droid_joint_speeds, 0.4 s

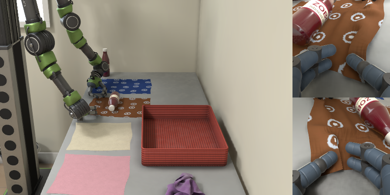R joints 23 3 36 39 -91 -62, 318 -107 816, 36 85 -38, 92 -25 30, 11, tips 0 -14 143, 12 14 145, -12 15 144. L joints 24 10 26 37 -90 -63, 335 123 816, 34 -86 -38, -93 -25 -26, 16, tips 0 16 144, 12 -16 146, -12 -20 146. Torso joints 840. Base. Camera 604 -1844 1587, 0 93 -37, 100 0 0

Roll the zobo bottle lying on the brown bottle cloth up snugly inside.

[0.00, 0.00, 0.00, 0.00, 0.00, 0.00, 0.81, 0.000, -0.014, 0.004, 0.000, 0.006, 0.003, 0.000, 0.012, 0.004, 0.00, 0.00, 0.00, 0.00, 0.00, 0.00, 0.86, 0.000, 0.000, 0.000, 0.000, -0.003, -0.001, 0.000, 0.000, 0.000, 0.000, 0.000, 0.000, 0.000]
